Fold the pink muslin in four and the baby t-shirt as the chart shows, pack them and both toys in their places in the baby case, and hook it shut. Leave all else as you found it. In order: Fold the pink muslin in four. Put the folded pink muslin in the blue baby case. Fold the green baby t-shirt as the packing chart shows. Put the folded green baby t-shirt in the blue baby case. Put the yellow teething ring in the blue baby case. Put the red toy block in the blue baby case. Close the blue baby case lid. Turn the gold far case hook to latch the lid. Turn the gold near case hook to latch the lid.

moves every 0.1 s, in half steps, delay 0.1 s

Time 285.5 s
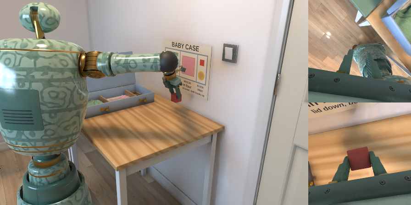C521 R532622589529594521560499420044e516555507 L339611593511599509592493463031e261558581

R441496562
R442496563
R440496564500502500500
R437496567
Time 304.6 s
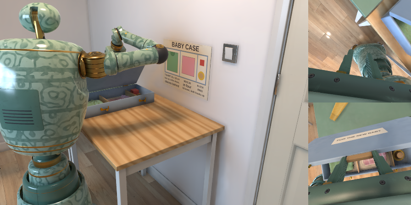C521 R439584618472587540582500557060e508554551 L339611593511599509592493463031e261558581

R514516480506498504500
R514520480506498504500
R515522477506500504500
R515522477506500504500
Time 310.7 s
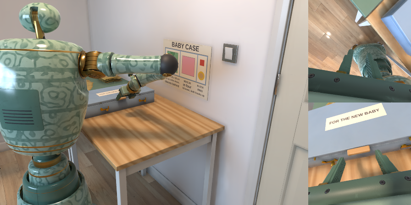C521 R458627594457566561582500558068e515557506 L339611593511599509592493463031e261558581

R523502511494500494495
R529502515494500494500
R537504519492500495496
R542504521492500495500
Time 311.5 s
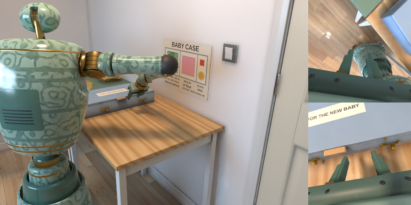C521 R471628602462576553582500558050e516559510 L339611593511599509592493463031e261558581

R540504524492500495495
R535506521494500494500
R533508520494502496497
R529510521494502496500
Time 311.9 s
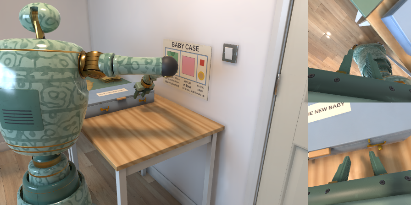C521 R479630606465580549582501558042e516561514 L339611593511599509592493463031e261558581

R527514522496500495497
R527518522496500495500
R527520522494500496497
R523518522494500496500
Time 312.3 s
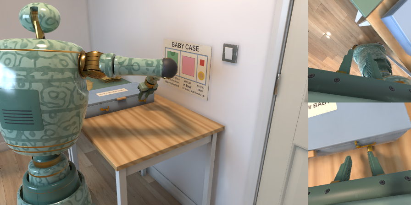C521 R486634612467583545582501558036e516565520 L339611593511599509592493463031e261558581

R518518521497500497497
R516516515497500497500
R512512510499500498497
R507508508499500498500e498500513
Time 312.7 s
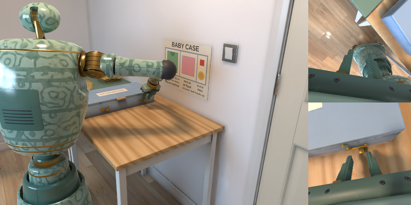C521 R489637615469584543582500558030e515567524 L339611593511599509592493463031e261558581

R503504503
hold
hold
R500498500
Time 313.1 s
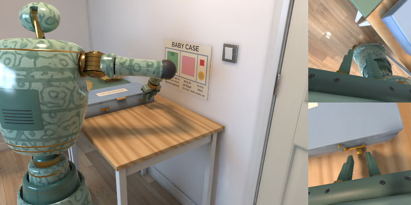C521 R490638616469585543582500558030e515567525 L339611593511599509592493463031e261558581

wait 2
R498500501
R499504503500500500497
R497508503
R495510504500502500497
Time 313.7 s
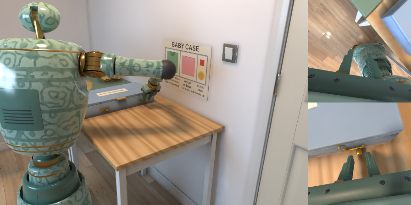C521 R489639617469585543582500558027e515568526 L339611593511599509592493463031e261558581

R496510506
R494512506500500500500
R494512506
R496512506500500500497
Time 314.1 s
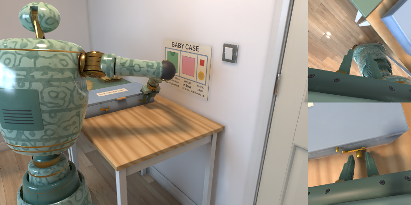C521 R488641618469585543582500557025e515569528 L339611593511599509592493463031e261558581

R497508503
R497504503
hold
hold
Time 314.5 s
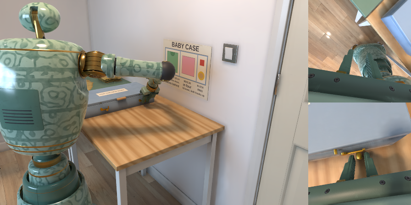C521 R488643619469585543582501557022e514570529 L339611593511599509592493463031e261558581

hold
R499500498500500500496
hold
R500500500500500500496
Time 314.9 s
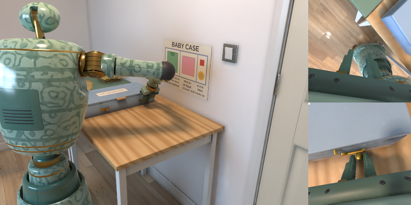C521 R488643619469585543582501557018e514570529 L339611593511599509592493463031e261558581

R500498500
R500498500500500500496
hold
R500498500500500500497
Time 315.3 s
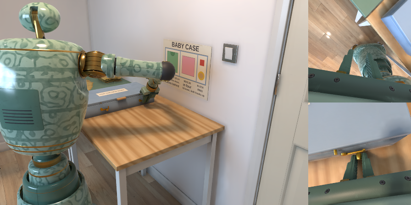C521 R488643619469585543582501557013e514570529 L339611593511599509592493463031e261558581

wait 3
R502496499
R502492499
R502488499
R502484499502500499500
R501484497
R499486498
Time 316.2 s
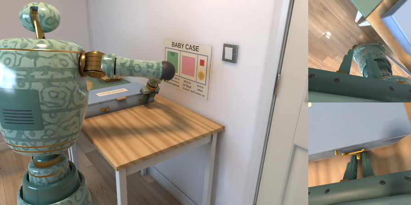C521 R488641619469585543582500558013e515569528 L339611593511599509592493463031e261558581

R499484498
R497482497
R497482497
R496484495
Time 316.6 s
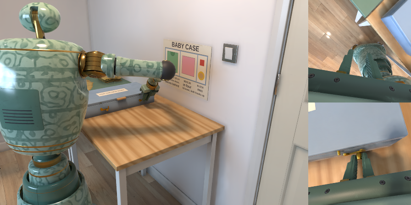C521 R488639619470585543582500557013e515568528 L339611593511599509592493463031e261558581

R496484495
R494486494
R494486494
R491490493
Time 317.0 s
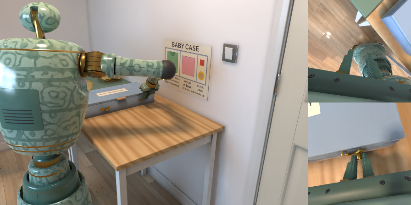C521 R487636618470585544582500557013e515568527 L339611593511599509592493463031e261558581

R489492493498500501497
R488492491
R486498490499498503497
R487498492
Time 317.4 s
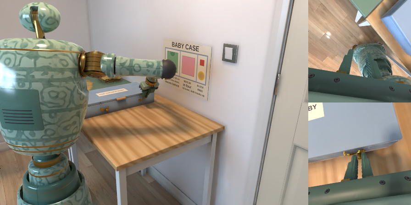C521 R486634617470585544582500557005e515567525 L339611593511599509592493463031e261558581

R492498495498498501497
hold
R497500499500500500500
R499500498
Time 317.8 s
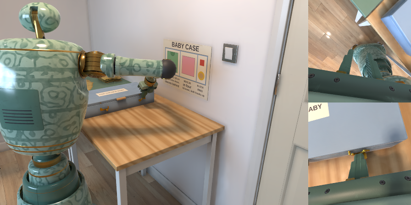C521 R485634617469585543582500558000e515567525 L339611593511599509592493463031e261558581

hold
R500498500500500500508
R503494497499500503500
R507490491498500507507
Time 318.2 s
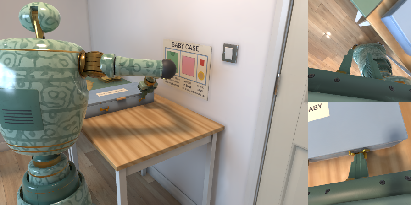C521 R485634617469585543582500557005e515567525 L339611593511599509592493463031e261558581

R510486486497500514500
R508486487495500517503
R507490491494500519500
R507496495492502520500
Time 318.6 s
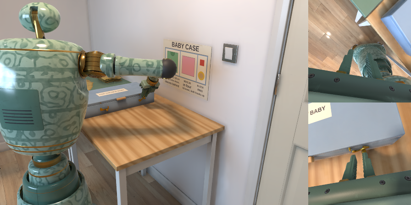C521 R487631614461583541581510557015e516565523 L339611593511599509592493463031e261558581

R506500498491502522500
R506502500489502523505
R507504502488502526500
R508504504487502528500
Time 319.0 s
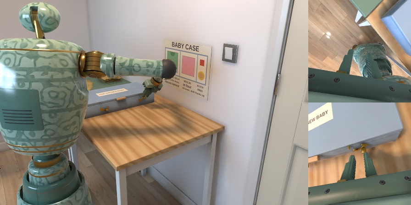C521 R488631614449578536579527555020e515568526 L339611593511599509592493463031e261558581

R508504504489502527500
R506504504490502525505
R506506504489500523500
R505506502490500520500
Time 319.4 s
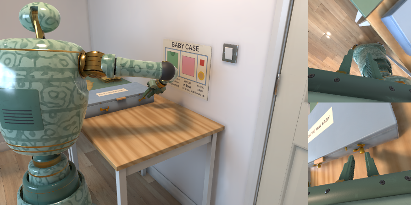C521 R489632615436571531574544551025e514570530 L339611593511599509592493463031e261558581

R504506501493502517500
R503506501494502513500
R500504500496500508500
R498502501499500503503
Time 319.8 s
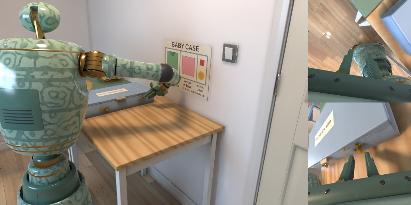C521 R490634615427563527567557547025e512574535 L339611593511599509592493463031e261558581

hold
hold
hold
hold
R497502499499500503500
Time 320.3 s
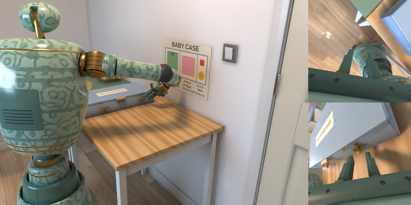C521 R490634615427563527567557547028e512574535 L339611593511599509592493463031e261558581

R496506499497500503500
R491510503497500503500
R487510505497500503500
R487508505498500505500
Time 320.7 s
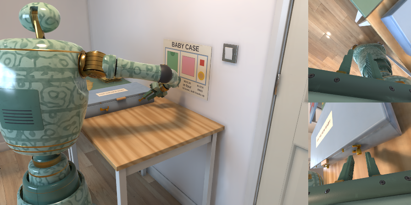C521 R488636616426561526566560546028e511576537 L339611593511599509592493463031e261558581

R488508502
R490506502
R492502503
R496500501
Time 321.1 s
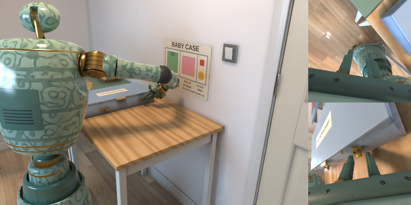C521 R487637617425560526565561545028e511577538 L339611593511599509592493463031e261558581

R498500501
hold
hold
R497494497
R492490495501500497500
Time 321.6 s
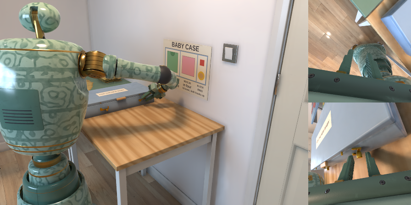C521 R486637617425560526565561545028e511577538 L339611593511599509592493463031e261558581

R492488495503500497500
R494490494503500497500
R494490494503500497500
R494490494503500497497
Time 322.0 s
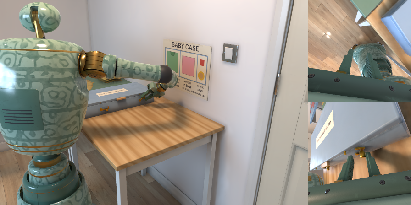C521 R485636616426562527566559546029e512575536 L339611593511599509592493463031e261558581

R494490494503498497500
R494492494503498497500
R492492495503498497500
R492492495501500497500
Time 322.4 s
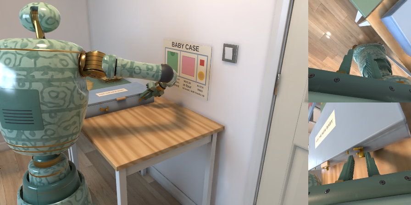C521 R484635616429564529569555548027e513574533 L339611593511599509592493463031e261558581

R492492495501498497500
R492494495503498497500
R491494493503498497500
R489494493
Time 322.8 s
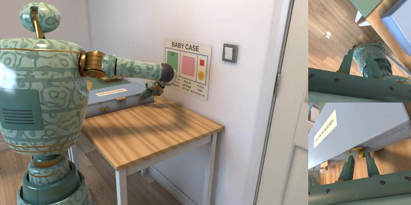C521 R484634615431565530570552549027e514572531 L339611593511599509592493463031e261558581

R492496495502498499500
hold
hold
L510500498
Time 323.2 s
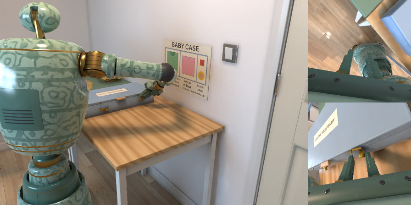C521 R483633615431566531570551549027e514572531 L339611593511599509592493463031e261558581

L524502496500502500500
L543504495500504500500
L560506495500506500500
L577506496503506501500
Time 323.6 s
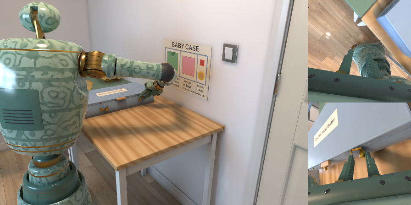C521 R483633615431566531570551549027e514572531 L347612593511599508592493460031e269558589

L587508494503508501500
L593510494500508500500
L596512495500508500500
L594514496502510499500
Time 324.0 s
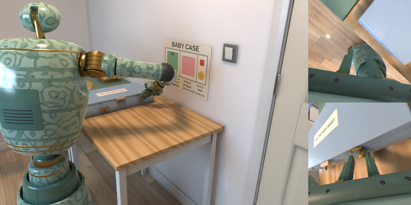C521 R483633615431566531570551549026e514572531 L367614592510599508589494455031e290557601

L590514495502510499500e591516527
L576514498501508497500e578520516
L564514500501506497500e564518511
L549516501500506500500e549520506
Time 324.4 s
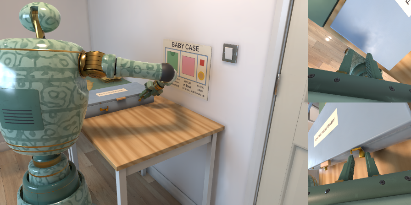C521 R483633615431566530570551549026e514572531 L383617592511599508587495450031e307560605

L541520502e539522503
L536524504502504499500
L531530504502504499500
L529530502501506497500
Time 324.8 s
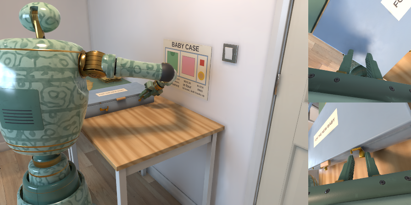C521 R483633615431566530570551549026e514572531 L391623593510599508585495447031e315565605

L524526502
L518520502
L511512500500502500500
L506510500
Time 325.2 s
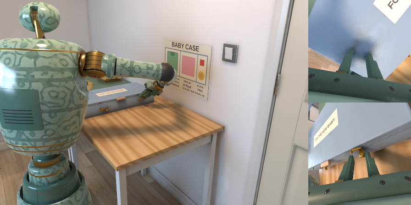C521 R483633615431566530570551549027e514572531 L395626594511599508584495446031e318568605

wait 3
L502512499
hold
R497498499498500501500 L502516499
L502520499
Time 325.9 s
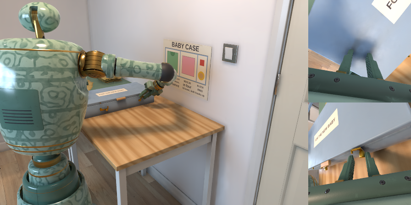C521 R483633615431566531570551549026e514572531 L395626594510599508584496445031e319568605

hold
L502522499
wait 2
R495498498502498499500 L502522499499500496500
R494498496501498497500
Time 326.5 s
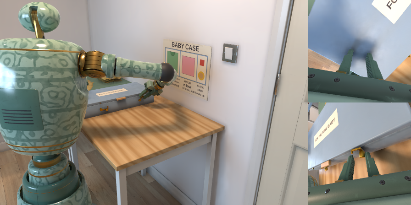C521 R483633614431566531571551549027e514572531 L395626594510599508584496445031e320568605

R494498496501498497500
R494498496501500497500 L503520501
R492498496503500497500
R492498496503498497500
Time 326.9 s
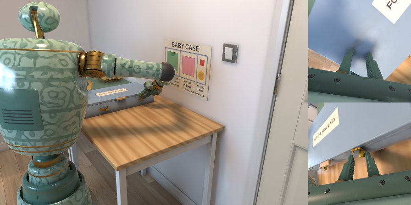C521 R482633614433567532572548550027e514571529 L395626594509599508584497445031e320568605

R492498496501498497500 L502518499
R495498498501498497500
R495498498503498497500 L502516499
R492498496503498497500
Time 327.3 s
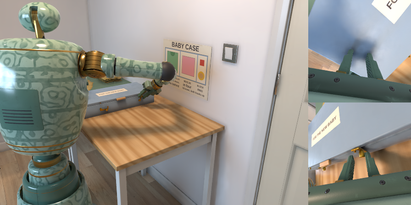C521 R482633613435568533573546551027e514570528 L395626594510599508584497445031e320568605

R492498496503500497500 L502514499
R492498496501500497500
R492500496501498497500
R492500496501498497500
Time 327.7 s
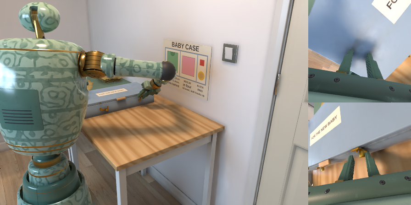C521 R481632613437570535575542551027e515569526 L395626594510599508584496445031e320568605

hold
hold
R492500495
hold
R489498493
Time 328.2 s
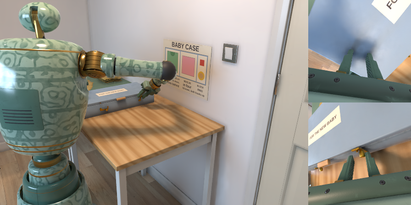C521 R481632613439570536576540551028e515569526 L395626594510599508584496445031e319568605

hold
R487498494
R487498494
hold
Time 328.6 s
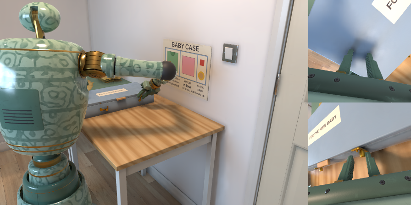C521 R481632613439571536576540551028e515569525 L395626594510599508584496445031e320567605

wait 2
R495500498
R503500501
R509496501
R515490499
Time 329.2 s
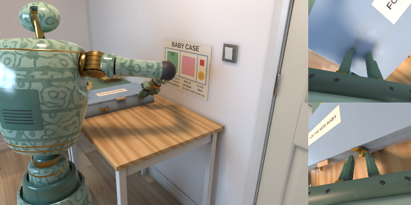C521 R481632613438570535575541552026e515569526 L395626594510599508584496445031e319568605

R519484495499498503500 L500514500
R519482493
R516484492497500503500
R512488493497500503500
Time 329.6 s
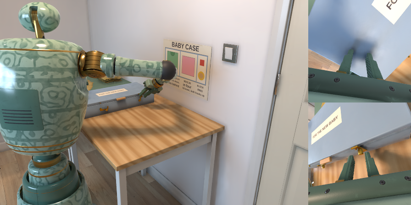C521 R484629612437570534574542552026e515568525 L395626594510599508584496445031e319568605

R507494495499500503500
R502498499
hold
hold
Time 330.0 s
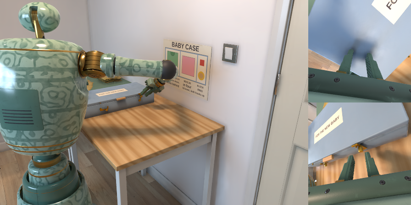C521 R486628611436569534574544552026e515567524 L395626594510599508584496445031e319568605

hold
hold
R501502502
R501502504
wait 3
R495500493499500503500
